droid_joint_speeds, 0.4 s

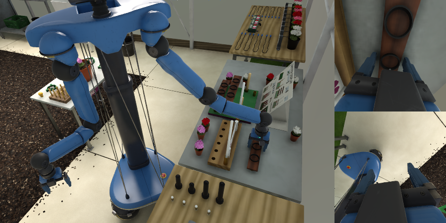R joints 52 -8 114 0 -105 -52, 266 -451 66, 0 0 -100, 0 -100 0, 94. L joints 51 38 40 0 -79 84, 434 647 22, -1 0 -100, 71 70 0, 75. Torso joints 678. Base. Camera 1081 -74 1097, -72 22 -66, 36 93 -8

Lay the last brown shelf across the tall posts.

[0.00, 0.00, 0.00, 0.00, 0.00, 0.00, 0.00, 0.00, 0.00, -0.01, -0.01, 0.03, 0.01, 0.51, 0.000, 0.000, 0.000, 0.000]
